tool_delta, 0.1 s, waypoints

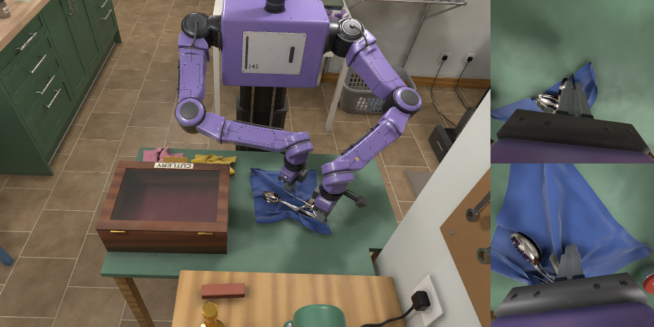R 186 918 735, 0 100 0, 62 0 79, 0. L 277 902 614, 0 100 0, -58 0 -82, 5. Base. Camera 931, 3 73 68, 100 -4 0

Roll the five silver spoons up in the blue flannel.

R499499504501500500500 L503500490500500499499 B500500500
